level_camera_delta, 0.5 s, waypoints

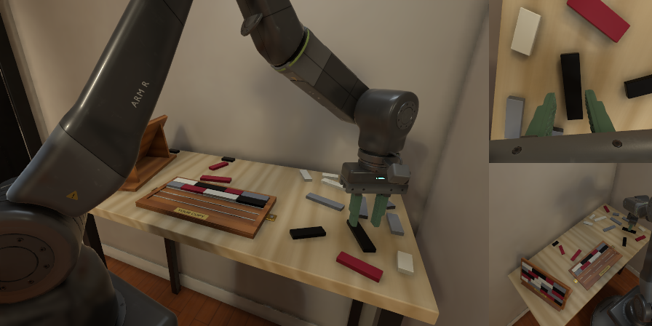R 251 299 432, 0 100 0, -100 0 4, 35. Base. Camera 342, 0 37 93, 100 0 0

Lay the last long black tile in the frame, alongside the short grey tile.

R497524500500501500500 B500500500
